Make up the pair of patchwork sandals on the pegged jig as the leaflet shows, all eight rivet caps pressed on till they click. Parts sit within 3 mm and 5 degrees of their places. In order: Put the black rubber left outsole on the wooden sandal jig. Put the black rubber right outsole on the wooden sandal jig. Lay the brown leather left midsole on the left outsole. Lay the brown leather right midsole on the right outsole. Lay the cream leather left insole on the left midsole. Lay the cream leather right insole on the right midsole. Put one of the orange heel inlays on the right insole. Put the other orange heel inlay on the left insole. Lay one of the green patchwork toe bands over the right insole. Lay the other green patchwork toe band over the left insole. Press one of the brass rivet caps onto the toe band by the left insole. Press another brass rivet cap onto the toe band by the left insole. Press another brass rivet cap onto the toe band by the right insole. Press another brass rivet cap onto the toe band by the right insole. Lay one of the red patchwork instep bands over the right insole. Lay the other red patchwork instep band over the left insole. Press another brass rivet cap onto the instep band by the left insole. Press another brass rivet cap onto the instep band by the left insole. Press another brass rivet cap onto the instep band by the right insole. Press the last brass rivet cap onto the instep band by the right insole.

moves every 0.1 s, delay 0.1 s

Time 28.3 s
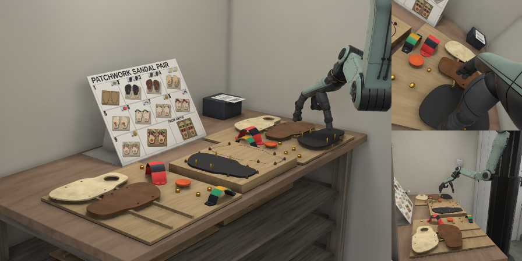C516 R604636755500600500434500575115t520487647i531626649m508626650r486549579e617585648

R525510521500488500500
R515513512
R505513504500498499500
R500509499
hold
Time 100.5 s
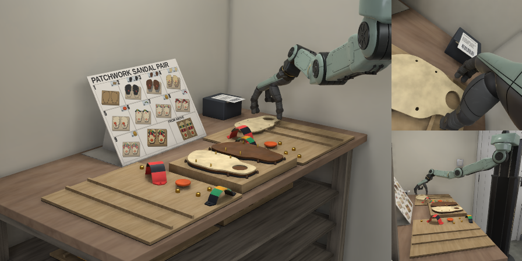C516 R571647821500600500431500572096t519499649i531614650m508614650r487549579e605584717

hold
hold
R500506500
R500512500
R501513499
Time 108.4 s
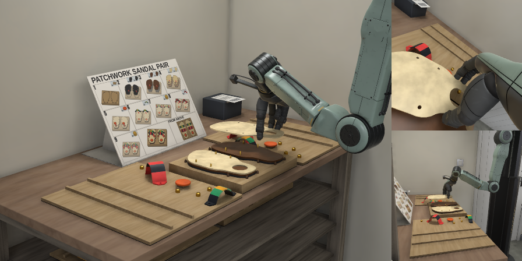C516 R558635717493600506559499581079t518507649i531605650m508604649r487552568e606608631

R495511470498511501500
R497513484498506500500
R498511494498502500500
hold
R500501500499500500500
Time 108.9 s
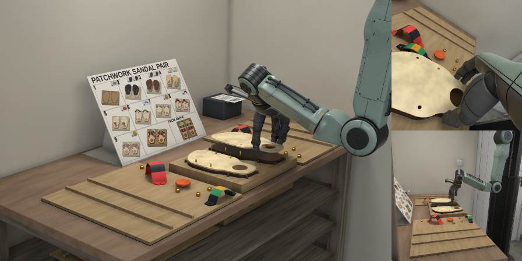C516 R556641704493600506572501569079t518507649i531605650m508604649r487552568e608608628

hold
hold
R499502501t503538495i499480499
R499506501500500499500
R499508501
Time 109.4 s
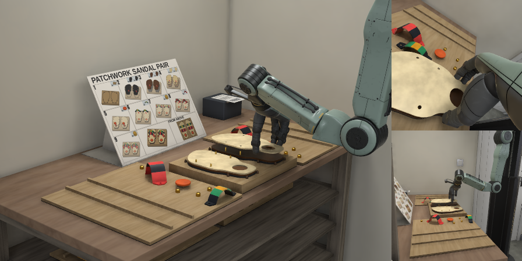C516 R556641704493600505572501569079t518507649i531605650m508604649r487552568e608608628

R500507501500501499500
R500506500
R500507500
R500506499
Rt503536496i499481499m500482498
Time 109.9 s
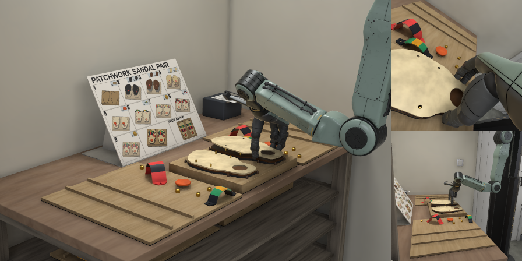C516 R556646704495600505573500569079t518507649i531605650m508604649r487552568e607608628

R500501500t501518499i500491500m500491499
Rt500499500i499500500m500499500
Ri500501500m500501500
hold
Rt500501500i500501500m500501500
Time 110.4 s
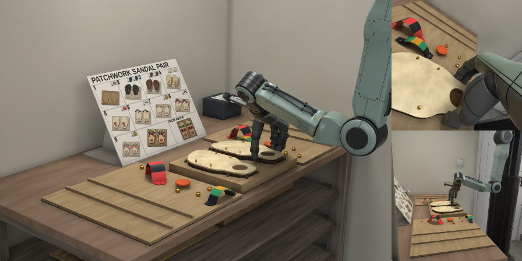C516 R556646704495600505573500569083t518504649i531607650m508606649r487552568e608608628

Rt500499500i500502500m500502500
Rt500495500i500506500m500505500r500499501
Rt501494500i500506500m500507500r500498506
Rt501497500i500504500m500504500r500497508
Ri500499500r500498508
Rr500499506
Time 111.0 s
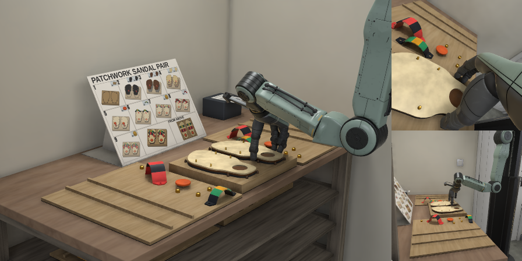C516 R556646704495600505573500569094t519499649i531613650m508612649r487549573e608608628

Rr500500504
hold
hold
R500493500r500500501
R500486500
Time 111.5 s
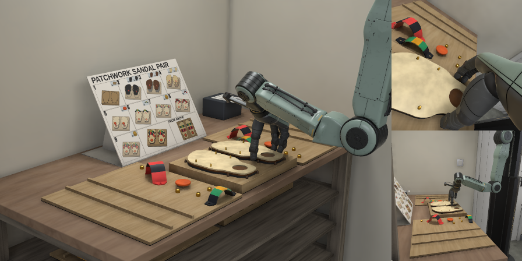C516 R556646704495600505573500569093t519500649i531612650m508612649r487548579e608608628

R500483500
R500484500
R500490500
hold
hold
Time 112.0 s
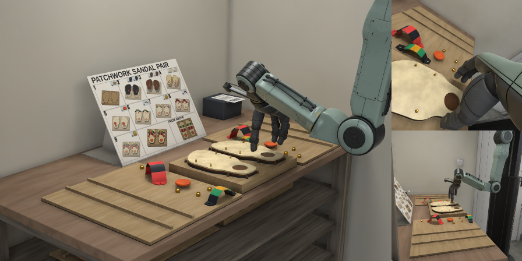C516 R556639704495600505573500569093t519500649i531611650m508612649r487548580e606608629

hold
Rt500499500i498502500m500493499
Rt500495500i495507500m498469490
Rt500490500i492511500m498451469
Rt500489499i492511498m500452453
Rt501492499i494506499m503472453
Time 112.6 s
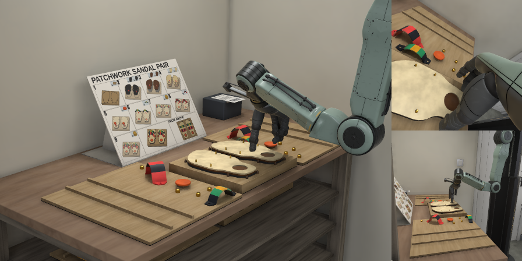C516 R556639704495600505573500569085t519492649i525621650m504571629r487548580e606608629

hold
Rm500497488
Ri499500500m500499496
R500500500500499500500t500502500i499498500
R501497502500498500500t500505501i500495501
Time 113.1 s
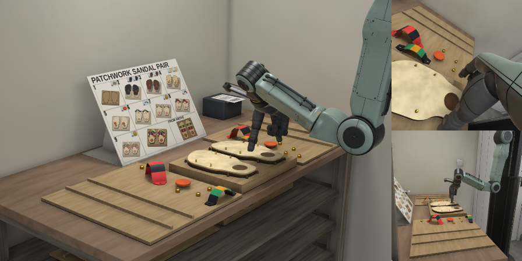C516 R556639704495600505573500569082t520487647i520624649m508552590r487548580e606608629

R501495504500496500500t500508501i500491501
R502497508500491499500t500510501i500491501
R503500511501487499500t500511500i500490500
R503501513501484499500t500511500i500490500
R503501515501482499500t500510500i500489499
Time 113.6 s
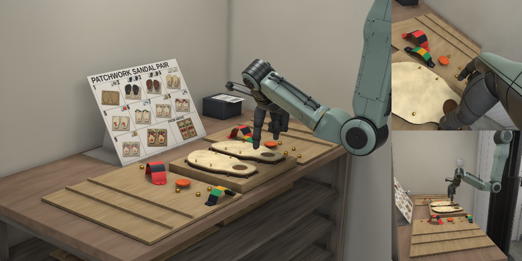C516 R557638708495600505560499580061t520501649i520610650m508552590r487548580e608608628

R503501516501482500500t500509499i500490493
R504502516501482500500t500510493i501490488
R504502516501482499500t501512485i500496491
R503501515501482499500t501509485i501497492
R503502515501482500500t499501496i500497494
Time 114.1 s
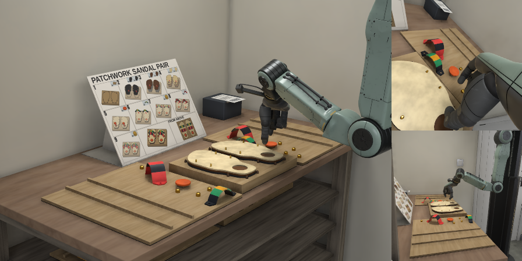C516 R559638717496600503529498596036t521518639i520595639m508552590r487548580e612608626

R504502516502482500500t500501496i501497495
R504501516502482499500
R503501515501482499500
R503502516501482500500
R503502516501482500500
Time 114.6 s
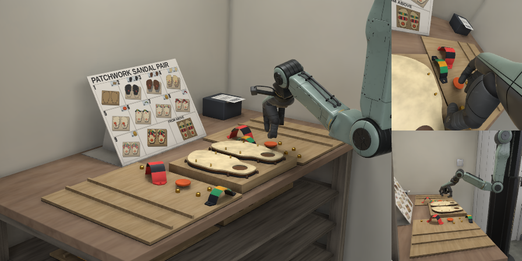C516 R561639726496600503494497600032t521521632i521592634m508552590r487548580e614608625

R503501516501482500500
R504501516501482500500
R504502516501482499500
R503501516501482499500
R503501515500482500500
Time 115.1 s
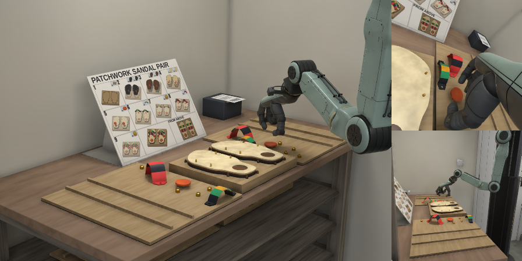C516 R563640735497600503459496591032t521521632i521592634m508552590r487548580e612608630

R504501516500482500500
R504502516501482499500
R503505515501482499500
R503510514500484500500
R503515513500487500500
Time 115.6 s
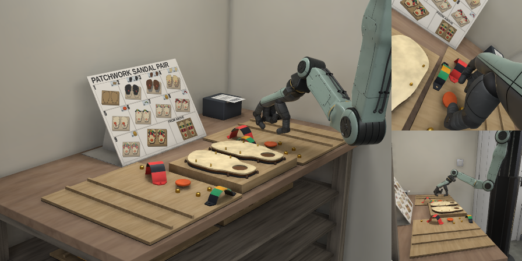C516 R565642744497600502430496572032t521521632i521592634m508552590r487548580e610607641

R502517507500492500500
R500516502500497500500
R500509500
hold
hold
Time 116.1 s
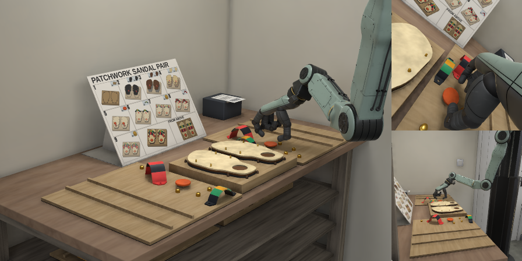C516 R566650746497600502423496564032t521521632i521592634m508552590r487548580e610606646

R500506500501500500500
R500512501501500499500
R500513500
R499511500
R500507499
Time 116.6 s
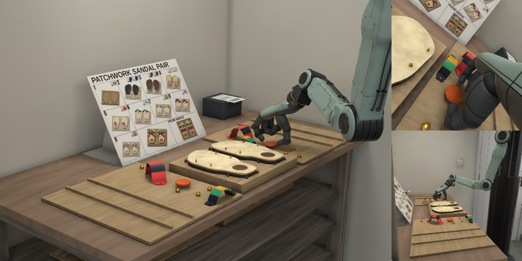C516 R566654746498600503423497564032t521521632i521592634m508552590r487548580e610606646

hold
R500500500
Rt500502497i500498497
Rt501505497i501495497
hold
Ri501496499
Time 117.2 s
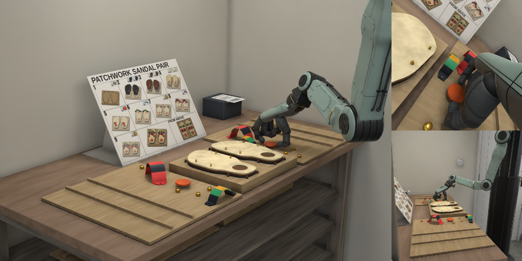C516 R565655746498600503423497564027t522524629i522588631m508552590r487548580e610606645

Rt500502500i500495500
Ri500495500
Rt500503500i500495500
Rt500501499i500499499
Rt501503499i501497499m500500498r500500498
Ri501497498m500499496r500500496
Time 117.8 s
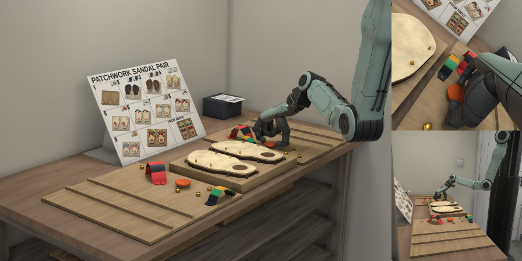C516 R565655746498600503423496564023t522526629i522584631m508552590r487548580e610606645

R500499500t501504499i501496499
R500494500t500504499m500500496r500500496
R500487499i500496499m500500497
R499480492t500504499i500495499m500500496r500501497
R497477482t500503499i500496499m500500496r500501497
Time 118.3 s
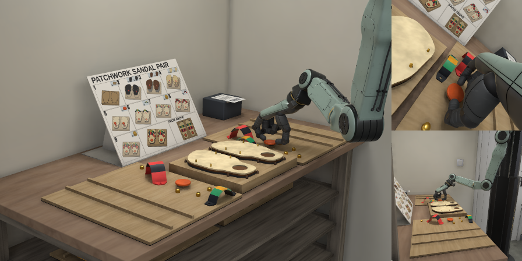C516 R566652746498600503423496564021t522527629i523584631m508552584r487548575e610606645

R495482469
R493489458m500501498r500501498
R493493453t500504499i501495498m500501498r500501498
R493494452i501494498m500501497r500501497
R492495453499500501500t500505498
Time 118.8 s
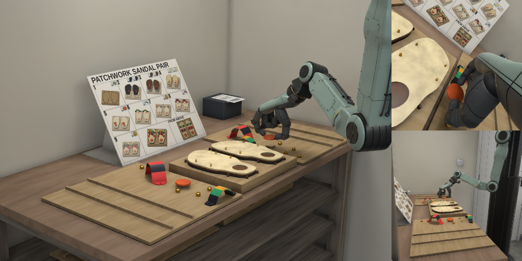C516 R562644728498600503423496564021t522528629i523584631m508553580r487550571e613608630

R492495455t500506498i501493498m500501497r500501498
R494497459
R495502467
R497508481
R498511493
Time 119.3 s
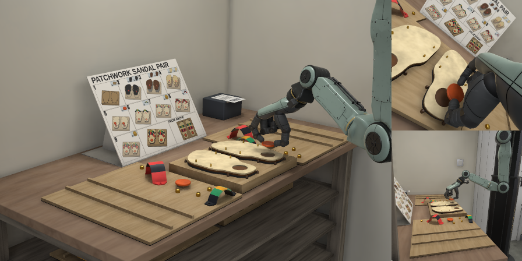C516 R558642705497600503424496564022t522528629i523583631m508554576r487551568e620608612

R499508499t500505498i501494497r500500499
Rt500503499i501496498
Rt500502499m500499502r500499501
Rm500499503r500499503
R500500500m500499504
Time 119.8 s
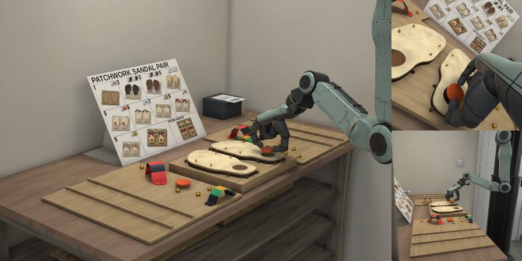C516 R558645703497600502423496564022t522528629i523583631m508554576r487551567e621607610

R500502500499499499500r500500503
R500504500499499498500
R500505500500500498500
R500506500
R501507500
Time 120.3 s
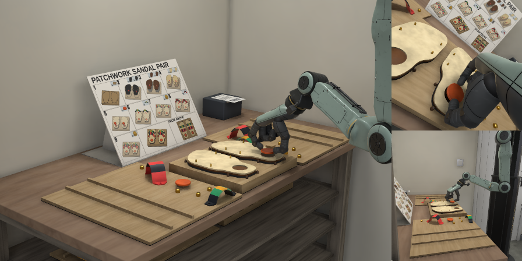C516 R558647703499600502423498564021t523528629i523583631m508553580r487551571e621608611

R501506500
R500503500
Ri500497499
Rt500501500i500499500
Rt500499500i500501500
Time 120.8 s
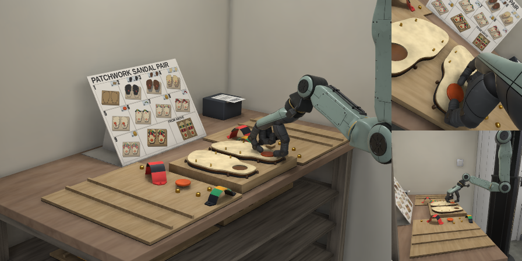C516 R558649703499600502423498564021t522528629i523583631m508553580r487551572e621607610

hold
Rt500498500i500502500
Rt500498500
Rt500496500i500504500
Ri500505500
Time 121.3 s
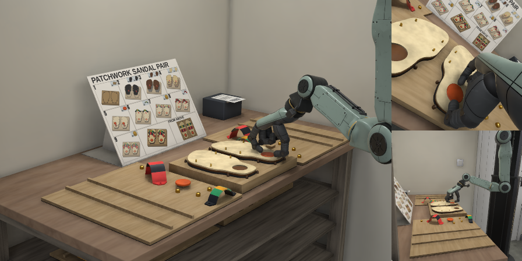C516 R558649703499600502423498564024t522525629i523585631m508553580r487551572e621607610

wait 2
Ri499501500
Ri499500500
hold
Rt500501500m500500510r500498508
Rt499502500i500498500m500500509
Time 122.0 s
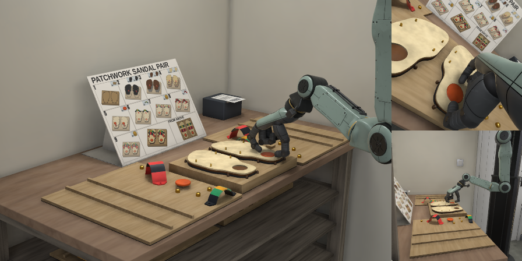C516 R558649703499600502423498564029t522523629i522590630m508553580r487550572e621607610

R500499500t499503500i500497499m500500506r500499505
R499493499t499501500i500498500r500500501
R496487497t500498502i500502502m500500501
R485487489500499500500t500496503i499504504r500500501
R473490480i499504503
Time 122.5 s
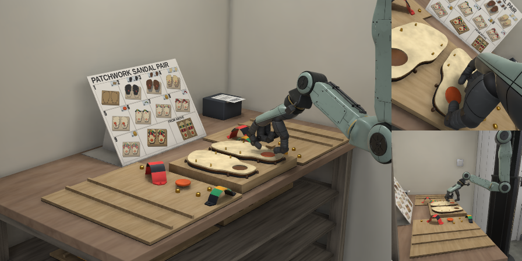C516 R556645702499600502423498564028t521524630i522589631m508552589r487549579e621607610

R464494474500498500500
R459498471
R457500470499498501500
R457500469499498502500
R457500469500498502500
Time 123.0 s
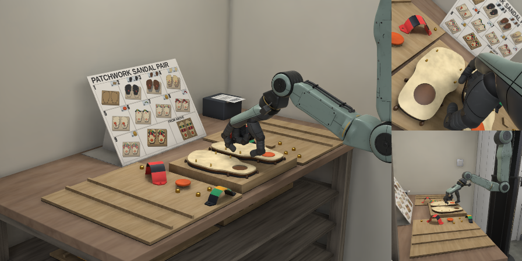C516 R535643687499600502421498561032t522521632i521592634m508553589r487549579e623608615

R456500468500498501500
R456500468499498501500
R456499469499497502500
R456500469
R457500469499498501500
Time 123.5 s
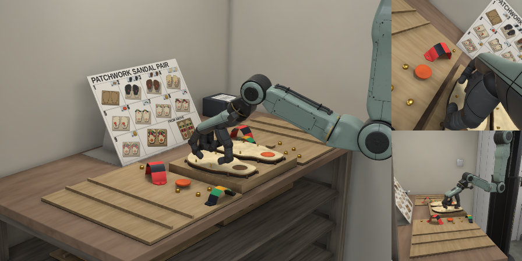C516 R510643670498600502419497558032t522521632i521592634m508553589r487549579e616608622

R461504472500498501500
R467509477500498501500
R480513486
R494515495
R500510500
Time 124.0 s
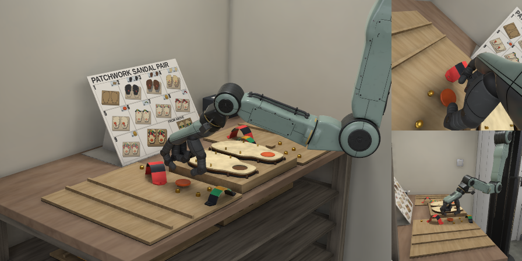C516 R492647658498600502417497556032t522521632i521592634m508553589r487549579e604608626

R501504501
hold
hold
R500506500
R500512501
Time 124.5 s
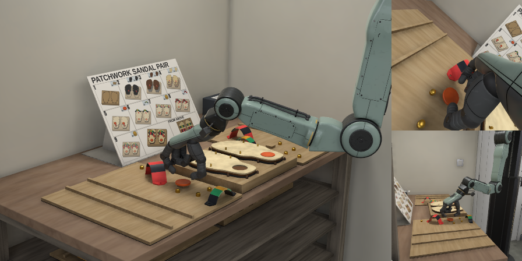C516 R492649659497600502417496556032t522521632i521592634m508553589r487549579e605608625

R500514501
R500512500
R500507500
R500502500
hold
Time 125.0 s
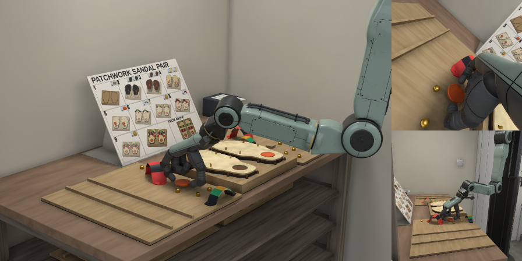C516 R492655659497600502417496556032t522521632i521592634m508553589r487549579e605608625

Rt500502496i500499497
Rt501505497i501495497
hold
Ri501496499
Ri501496500
Rt500501500i501495500
Rt500503500i501495500
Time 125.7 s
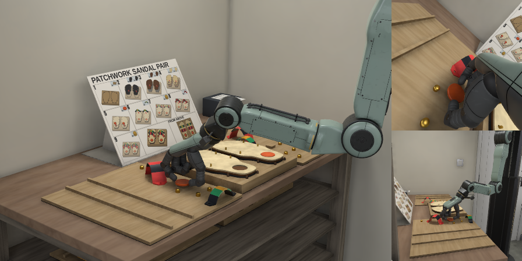C516 R492655659497600502417496556025t522526629i523586630m508553589r487549579e605608625

Rt500505500i500499500
Rt500502499i500498499
Rt500503498i500496498m500500497r500500498
R500499500m500500496r500500496
R500494500t500504499i500495499
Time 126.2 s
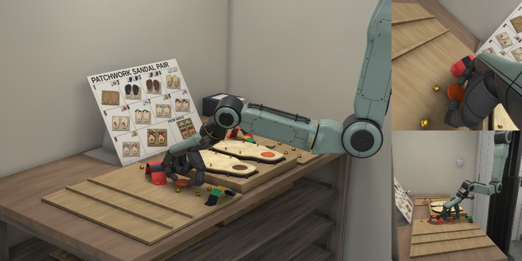C516 R492655659497600502417496556022t522527629i523584630m508553588r487549578e605608625

R502488501i501494498m500500496r500500497
R508481503500497500500t500504499m500500496r500500497
R517478507500495499500t500506498i501493497m500500496r500500497
R529482512500492500500m500500496r500500497
R538489516500489500500m500500496r500501497
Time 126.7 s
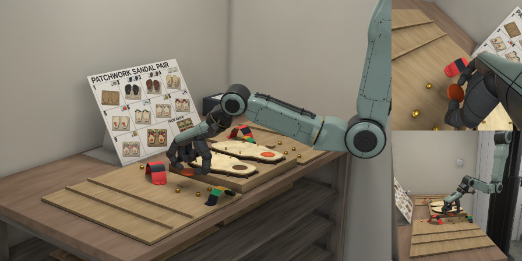C516 R498646661497600502414496551022t522527629i523583631m508553582r487549573e608608625

R543493518500488500500
R544494518500488500500m500501497r500501497
R543494517500488499500
R542494517500488499500
R537497516500489500500i501493498m500501499r500501498
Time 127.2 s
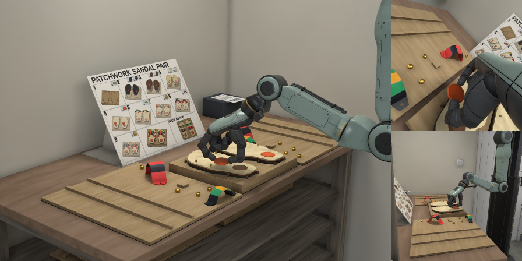C516 R522642670496600501405496530022t522527629i523583631m508554577r487550569e622608618

R530501513500491500500
R518507508500495499500
R507511503
R502509501
R500503500500500499500
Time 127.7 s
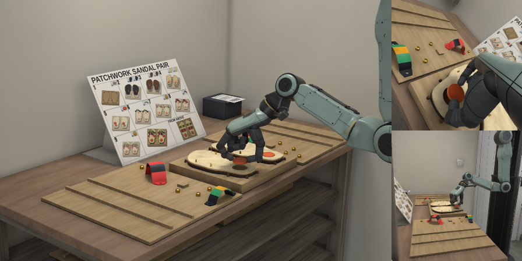C516 R533645674495600500402495519022t522527629i523584631m508555576r487551567e625607613

hold
hold
R500501501498500500500
R500503501497500500500
R500506501497500500500
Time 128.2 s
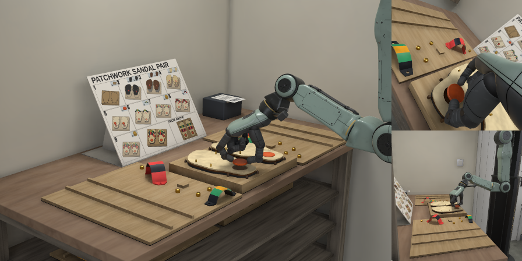C516 R533645674496600499402496519022t522527629i523584631m508555576r487551567e624608613

R500507500497500500500
R500507500
R500507500
hold
R500501500t500504498i501494498r500501500
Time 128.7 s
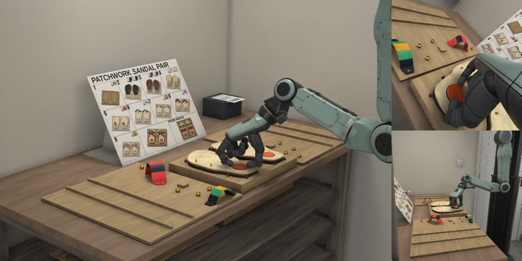C516 R533649674496600495402497519022t522528629i523584631m508555576r487551567e624608614

Rt500501500i500498500r500501500
Rt500499500i500501500r500499500
Rr500499500
Rt500498500i500501500
Rt500498500i500502500
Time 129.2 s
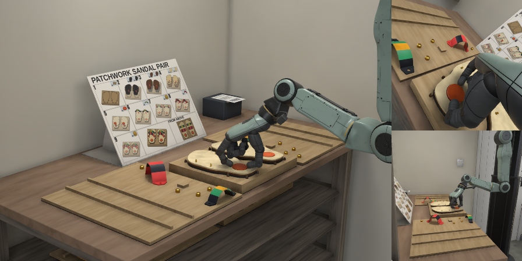C516 R533649674496600496402497519023t522527629i522584631m508555576r487551567e624608614

Rt500496501i500504500
Rt500495501
Rt499495501i499503500
Rt499496500
Rt500497500
hold
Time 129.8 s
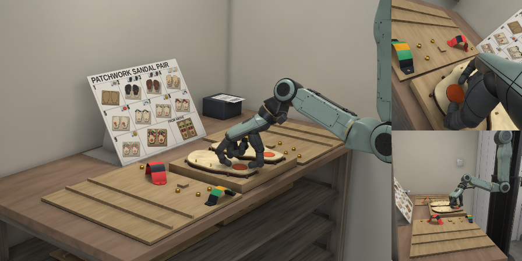C516 R533649674496600496402497519031t521521629i522589631m508555576r487551567e624608614

hold
R501493501t500504500i500498499m500498513r500498513
R501487504500499500500t500506500i500497499
R502487516500493500500i500496500m500499511
R503491529500488500500t500501499i500498499m500500503r500500502
R503495539501485500500t501500500i500499500m500500501
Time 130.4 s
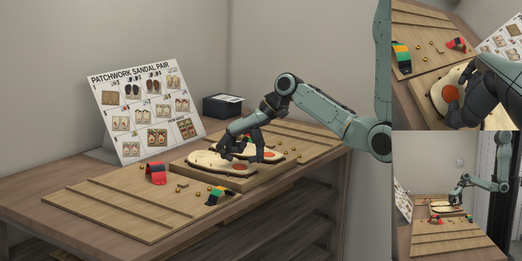C516 R534645677496600496401497515024t522526629i522586630m508552589r487549580e621608616

R504497543501482500500t500499500i500499500
R505497544501482500500t500502500i500497500m500500499r500500499
R505497544501482501500t500502500i500500501m500500501r500500501
R505497544501482500500i500501500m500500501r500500501
R505497544501482500500m500500501
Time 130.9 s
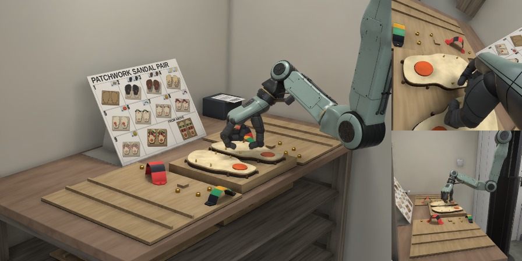C516 R537643700496600496402495482022t522527628i523584630m508552589r487548579e607607639

R504497544501482500500
R504498544501483500500
R505497542501483500500
R505497541502483500500
R504497538502485500500
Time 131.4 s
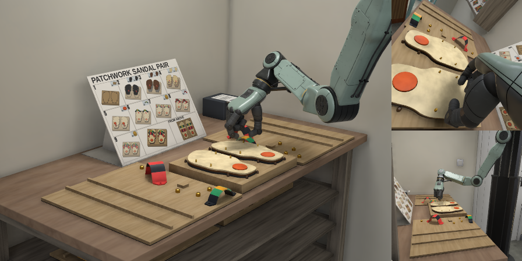C516 R540642725496600496414494449022t522528629i522585630m508552590r487548580e597597668

R503498534501486500500
R503499531501487499500
R503501525501490499500
R503504521501492500500
R502507518502492500500
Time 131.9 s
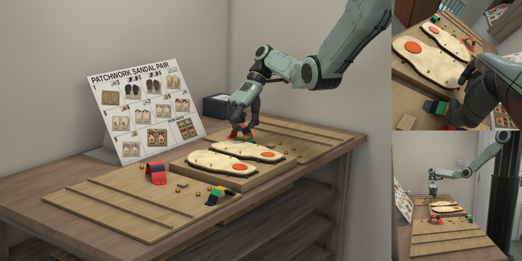C516 R543641743497600496430495428022t522528629i522585630m508552590r487548580e591579690

R501510512502495500500
R501513505
R501509501
hold
R499499499500500500500
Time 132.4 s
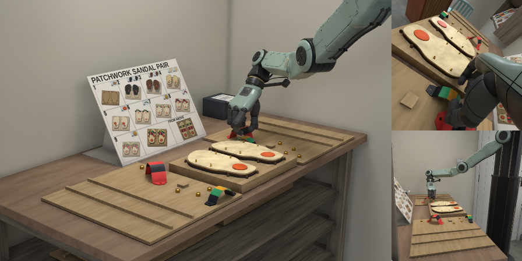C516 R544647749497600497436496423022t522528629i522585630m508552590r487548580e589570698

hold
R500500500
R500501501
R500506501
R501511501
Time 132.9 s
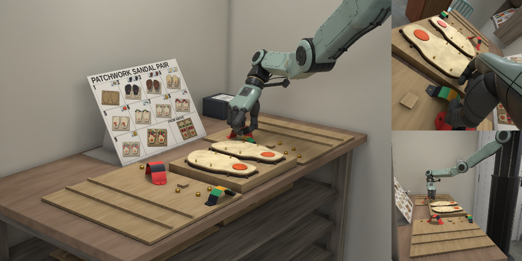C516 R543647749497600497436496423022t522528629i522585630m508552590r487548580e588570699

R501513501
R500511501
R500506500501500500500
hold
hold
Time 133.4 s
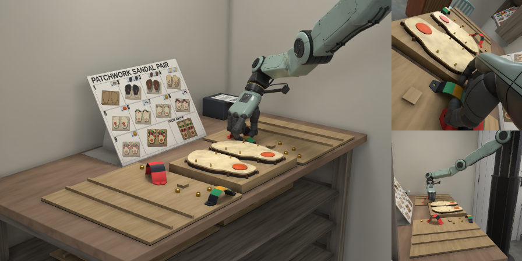C516 R544652749497600497436496423022t522528629i522585630m508552590r487548580e587566702

R500500500
Rt500502500i500498500
Rt500505500i501495500
hold
Ri501495500
